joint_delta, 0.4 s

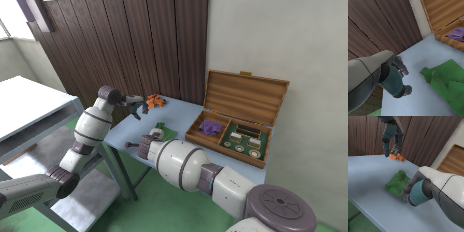R joints 99 26 -98 106 23 -57 90, 726 136 892, 17 24 -95, 94 25 23, 0, tips 17 54 152, 32 64 155, 6 72 152. L joints 56 20 -2 97 22 -85 6, 843 318 962, 11 -6 -99, -99 1 -11, 38, tips 21 -29 153, 30 -87 154, 6 -88 154. Torso joints 475. Base. Camera 289 -304 1554, 65 45 -61, 52 -85 -8

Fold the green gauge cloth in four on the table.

R500500500500500500500541t505473501i498525499m500515503 L500500500500500500500499t501500500i500500500m499500500 B500500500
